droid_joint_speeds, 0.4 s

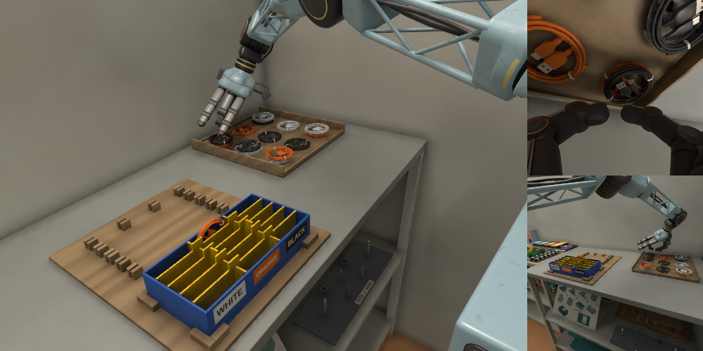R joints 13 72 -21 44 52 71 -163, 984 -209 921, 22 42 -88, -56 79 24, 13, tips 0 -19 158, 30 124 157, 0 17 160, -30 124 157. Torso joints 550. Base. Camera 136 476 1339, 62 -62 -49, -73 -68 -5

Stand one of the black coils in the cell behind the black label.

[0.02, 0.10, 0.03, -0.08, -0.01, -0.03, -0.01, 0.92, 0.000, 0.000, 0.000, 0.000, 0.000, 0.000, 0.000, 0.000, 0.000, 0.000, 0.000, 0.000, 0.000, 0.000, 0.000, 0.000]
